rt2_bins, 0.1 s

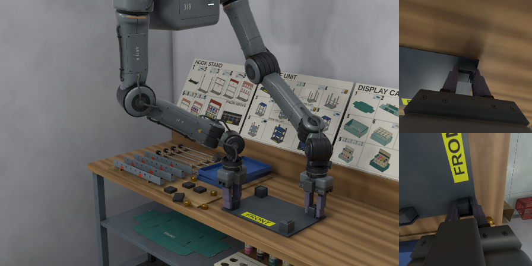R 188 27 28, 1 0 -100, -26 -97 0, 33. L 445 107 28, 0 0 -100, 97 -26 0, 33. Base. Camera 961 -1410 754, -51 81 -28, 85 53 -1

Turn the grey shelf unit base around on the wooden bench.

0 128 129 127 128 128 127 254 128 127 128 129 128 126 193 128 128 128
